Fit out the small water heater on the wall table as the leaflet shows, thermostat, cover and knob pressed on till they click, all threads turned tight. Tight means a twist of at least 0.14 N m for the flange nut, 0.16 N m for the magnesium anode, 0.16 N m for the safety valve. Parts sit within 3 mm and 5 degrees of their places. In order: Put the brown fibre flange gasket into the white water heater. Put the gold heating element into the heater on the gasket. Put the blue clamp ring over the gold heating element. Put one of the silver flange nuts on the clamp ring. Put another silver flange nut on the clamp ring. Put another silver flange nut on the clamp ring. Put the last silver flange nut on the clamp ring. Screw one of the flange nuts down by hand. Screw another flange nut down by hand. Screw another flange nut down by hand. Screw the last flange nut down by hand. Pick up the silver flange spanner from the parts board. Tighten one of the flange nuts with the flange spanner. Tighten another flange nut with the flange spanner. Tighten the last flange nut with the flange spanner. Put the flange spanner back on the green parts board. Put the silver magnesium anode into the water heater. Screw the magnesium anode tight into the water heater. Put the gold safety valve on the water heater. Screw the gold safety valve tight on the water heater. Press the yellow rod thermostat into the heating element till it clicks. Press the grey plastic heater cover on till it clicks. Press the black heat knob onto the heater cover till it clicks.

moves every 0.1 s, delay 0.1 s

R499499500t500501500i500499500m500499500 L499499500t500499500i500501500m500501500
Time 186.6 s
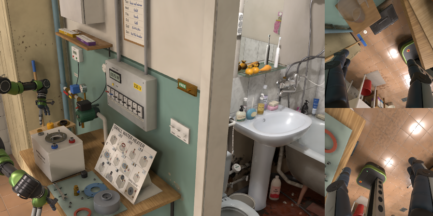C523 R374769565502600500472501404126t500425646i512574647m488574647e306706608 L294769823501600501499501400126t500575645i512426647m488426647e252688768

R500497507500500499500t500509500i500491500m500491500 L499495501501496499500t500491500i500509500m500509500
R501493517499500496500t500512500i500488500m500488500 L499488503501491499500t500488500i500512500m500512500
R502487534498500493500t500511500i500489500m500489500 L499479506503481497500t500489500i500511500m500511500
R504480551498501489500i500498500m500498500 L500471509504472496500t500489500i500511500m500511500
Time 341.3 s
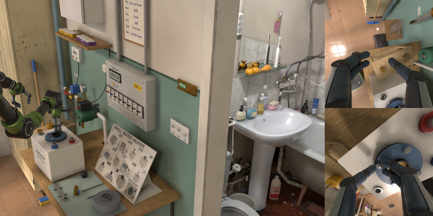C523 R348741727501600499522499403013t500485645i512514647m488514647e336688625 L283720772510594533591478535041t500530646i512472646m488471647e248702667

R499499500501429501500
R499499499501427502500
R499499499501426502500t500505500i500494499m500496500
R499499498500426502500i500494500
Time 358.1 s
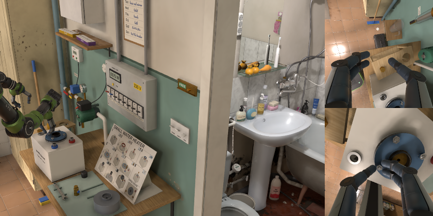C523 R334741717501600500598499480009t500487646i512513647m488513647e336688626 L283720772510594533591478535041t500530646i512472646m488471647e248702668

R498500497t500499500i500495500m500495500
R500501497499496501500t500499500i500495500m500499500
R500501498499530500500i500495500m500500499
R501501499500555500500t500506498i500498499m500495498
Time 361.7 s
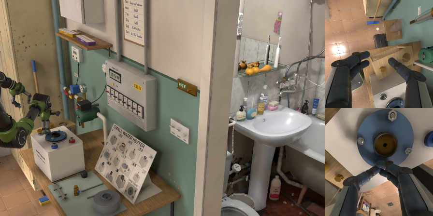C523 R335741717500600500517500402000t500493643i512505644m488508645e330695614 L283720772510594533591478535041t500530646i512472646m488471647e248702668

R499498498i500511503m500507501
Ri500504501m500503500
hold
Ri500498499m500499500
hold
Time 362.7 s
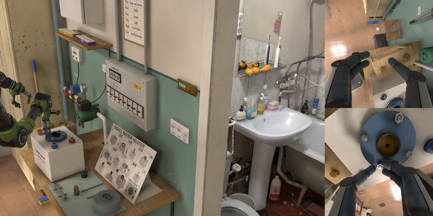C523 R335740717500600499537499407012t500485645i512514647m488514646e331695615 L283720772510594533591478535041t500530646i512472646m488471647e248702667

R500499499501428501500
R499499499501427501500t500504500i500496500m500496500
R499500499500426501500i500495500m500495500
R499500498500430501500t500505500i500495500m500495500
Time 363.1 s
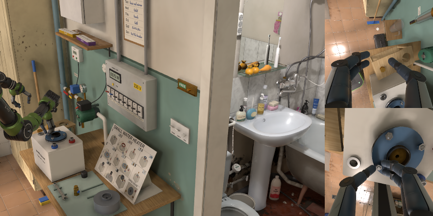C523 R335741716502600500592499460011t500485645i512514647m488514647e335689624 L283720772510594533591478535041t500530646i512472646m488471647e248702667

R499500498499450502500t500499500i500495500m500495500
R499500497499478502500i500495500m500500499
R500501498499514501500t500502499i500499499m500498499
R500501498500544500500t500511496i500495497m500493497
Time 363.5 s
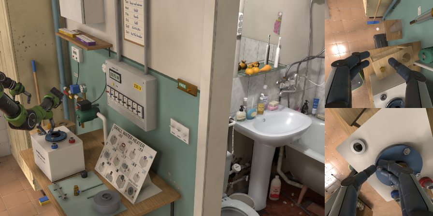C523 R334741716500600500598500520006t500486646i512508647m488510647e337682634 L283720772510594533591478535041t500530646i512472646m488471647e248702667

R500500498500563500500t500518492i500491495m500488495
R500499499501572500500t500521489i500488494m500484493
R501499499501574500500t500520490m500483492
R502501499501575500500t500514493m500488495
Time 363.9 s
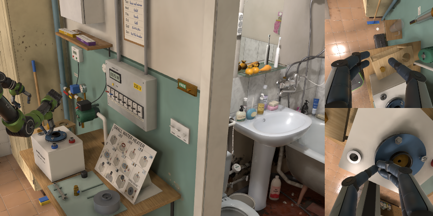C523 R334741717501600499594499465000t500492643i512501643m488507645e336688625 L283720772510594533591478535041t500530646i512472646m488471647e248702667

R502502499501576501500
R502501499502572501500m500488495
R501500499502551500500t500507497i500498499m500493497
R500499499502527500500t500498502i500506502m500502500
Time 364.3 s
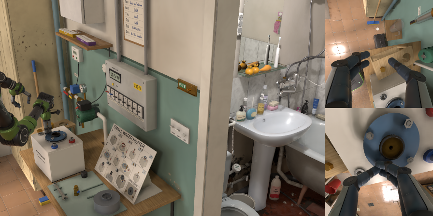C523 R335741717500600499538499408000t500495642i512501643m488506645e332694615 L283720772510594533591478535041t500530646i512472646m488471647e248702668

R500499499501508499500t500491503i500512503m500507501
R500498499501496500500t500490503i500512503m500509501
R500499498500475500500t500489503i500509502m500509501
R499498498500454500500m500505501
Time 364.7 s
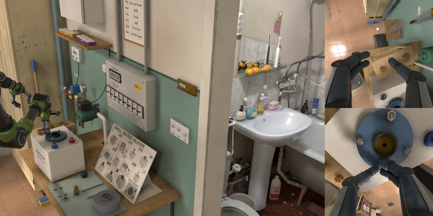C523 R335741717500600500518500402004t500489644i512510645m488511646e330695614 L283720772510594533591478535041t500530646i512472646m488471647e248702668

R499498498500438500500t500498501m500501501
R499498499501430500500t500501500
R500499499501427501500
R499499499501426501500t500504500i500497501m500495500
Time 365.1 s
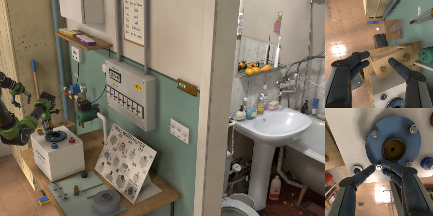C523 R335741716501600499568499427013t500484646i512514646m488515647e333693618 L283720772510594533591478535041t500530646i512472646m488471647e248702668

R499500499500426501500t500505500i500496501m500494500
R499500499500430501500t500505500i500495500m500494499
R499500498500451502500t500499500i500494500m500494500
R500500497499478502500t500499499i500494499m500499499
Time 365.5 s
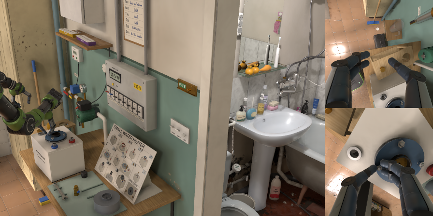C523 R334741717502600501600498499007t500487646i512511647m488511647e336685630 L283720772510594533591478535041t500530646i512472646m488471647e248702667

R500501498499514501500t500505498i500497499m500496498
R500500499500543500500t500514494i500494496m500491495
R500500499500563500500t500521491i500489494m500486494
R500500499500572500500t500521490i500489494m500484493
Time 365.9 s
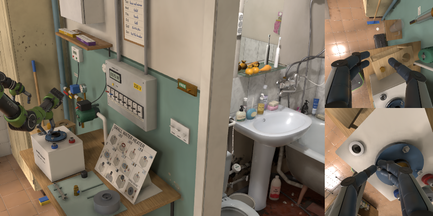C523 R334741716500600500600500503003t500488645i512506646m488510646e337684631 L283720772510594533591478535041t500530646i512472646m488471647e248702667

R501500499500575500500i500493497m500482492
R502502499501575500500t500512494i500493497m500489495
R502502499501575500500t500513493m500488494
R502502499502571500500
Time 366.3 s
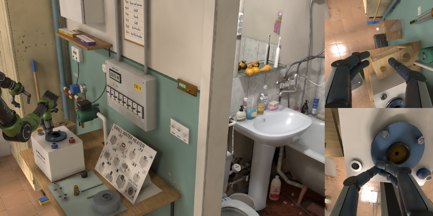C523 R334741717501600499572499431000t500495642i512501643m488505645e334692620 L283720772511594533591478535041t500530646i512472646m488471647e248702668

R501501499502551500500t500508496i500497498m500493496
R501500498502527500500t500498501i500506502m500502500
R500499498502509500500t500491503i500512503m500508501
R500498498501500500500t500490503i500513504m500509502
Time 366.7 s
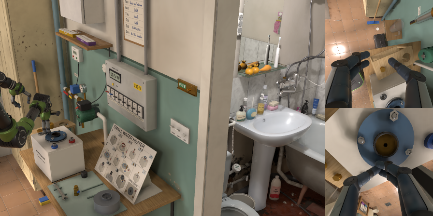C523 R335741717500600500518500402000t500495642i512502643m488506645e330695614 L283720772510594533591478535041t500530646i512472646m488471647e248702668

Rt500490503i500511503m500510502
R500498499t500493502i500505501m500505501
Rt500498500i500501500m500501500
Rm500499500
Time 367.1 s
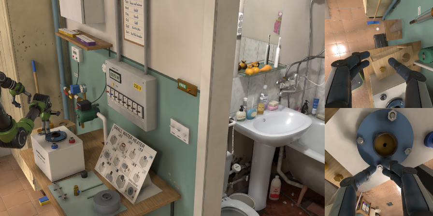C523 R335741717500600500518500402013t500484646i512514647m488515647e330695613 L283720772510594533591478535041t500530646i512472646m488471647e248702668

Rt500501500
Rt500501500
R500499498500488499500
R500500498500466499500
R499500498500445499500
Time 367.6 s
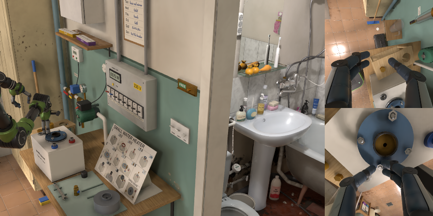C523 R335741717500600500521500402013t500485645i512514647m488514647e330695613 L283720772510594533591478535041t500530646i512472646m488471647e248702667

R499500498500433500500
R499499499500428501500
R499499499500427501500
R499499499500426502500t500505500i500495500m500495500
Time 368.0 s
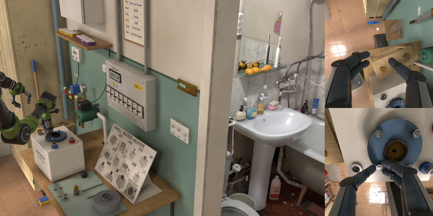C523 R335741716502600499576498435012t500485645i512514647m488514647e334692619 L283720772510594533591478535041t500530646i512472646m488471647e248702667

R499500498500426502500
R499500498499439502500t500505500i500495500m500495500
Rt500499500i500495500m500495500
R500501498499496501500i500495500m500500499
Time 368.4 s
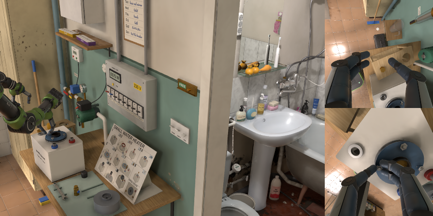C523 R334741717501600501600499508006t500487646i512510647m488511647e337684632 L283720772510594533591478535041t500530646i512472646m488471647e248702667

R501501498500530500500t500505498i500498499m500497499
R500501499500554500500t500514494i500494496m500492496
R500500499500568500500t500520491i500490495m500487495
R500500499501573500500t500523489i500488494m500484493
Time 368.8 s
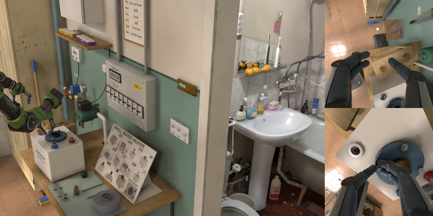C523 R334742717501600500600499494003t500487646i512505646m488510646e337685630 L283720772510594533591478535041t500530646i512472646m488471647e248702667

R501500499501575500500i500492496m500483492
R502501498501576500500t500513494m500487494
R502502498501576500500t500512494i500495497m500488494
R502501499502563500500t500510495i500496498m500490495
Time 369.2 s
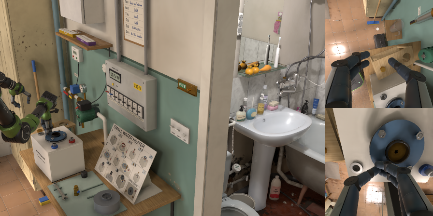C523 R334741717501600499565498424000t500496642i512499643m488506645e333693619 L283720772511594533591478535041t500530646i512472646m488471647e248702668

R501500498t500502499i500503501m500497498
R501499498502516500500t500492502i500511503m500505500
R501498498501503500500t500489503i500514504m500508501
R500498498500486500500m500509502
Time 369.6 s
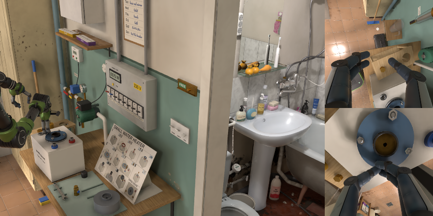C523 R335741717500600500517500402000t500495642i512501643m488506645e330695614 L283720772510594533591478535041t500530646i512472646m488471647e248702668

R499499498500464500500t500493502i500509503
R499499499500445499500t500497501i500503501m500502501
R499499499500433500500
R499498499501428501500
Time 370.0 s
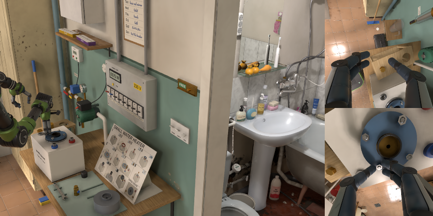C523 R335741716501600499545499411012t500485645i512514647m488514647e332694615 L283720772510594533591478535041t500530646i512472646m488471647e248702668

R500498499501427502500
R500499499500426502500t500505500i500495500m500495500
R499500499500426501500
R499500498500439501500t500505500i500495500m500494500
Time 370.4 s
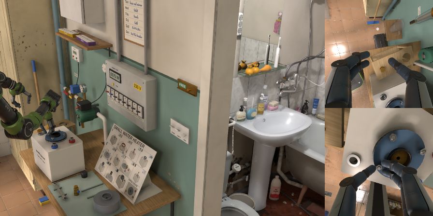C523 R335741716501600500595499470011t500485646i512513647m488513647e336688626 L283720772510594533591478535041t500530646i512472646m488471647e248702667

R498500497t500500499i500494500m500494500
R500501497499496501500i500495500m500499500
R500501498499530500500t500509496i500495497m500493496
R500501499500555500500t500517493i500491495m500487494
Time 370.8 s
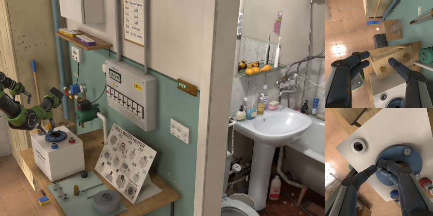C523 R334741716501600501598499519005t500487645i512507647m488510648e337682634 L283720772510594533591478535041t500530646i512472646m488471647e248702667

R500500499500568500500t500523489i500488493m500482491
R500500499501574501500i500489494m500483492
R502501499501575500500t500513494i500494497m500489495
R501502499501576500500t500512494m500489495
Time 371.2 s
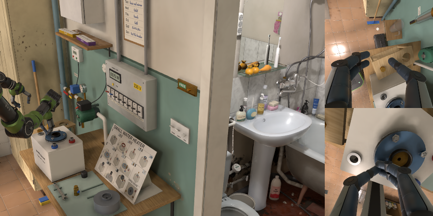C523 R334741716501600499590498457000t500495642i512501643m488506645e335689624 L283720772511594533591478535041t500530646i512472646m488471647e248702667

R501502499502576500500i500493497
R501501499503563500500t500511495i500495497m500490495
R500500498t500502499i500502500m500497498
R500499498502516500500t500493502i500510502m500505500
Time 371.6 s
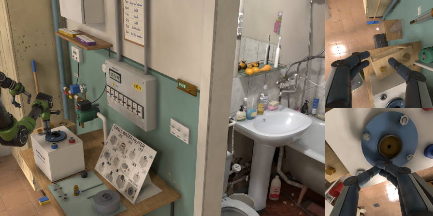C523 R335741717501600499531499405000t500495642i512501644m488506645e331695615 L283720772510594533591478535041t500530646i512472646m488471647e248702668

R500498498501503500500t500490503i500512503m500508501
R500498499500499500500t500488504i500512504m500509502
Rt500490503i500507502
R500498499500499500500t500496501m500502501
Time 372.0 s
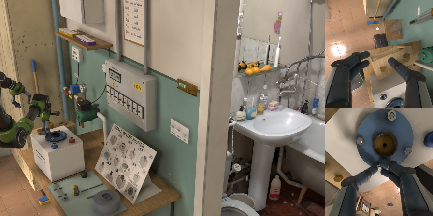C523 R335741717500600500518500402008t500487645i512512646m488512646e330695613 L283720772510594533591478535041t500530646i512472646m488471647e248702668

Rt500501500
hold
hold
R499499498500478500500i500499500
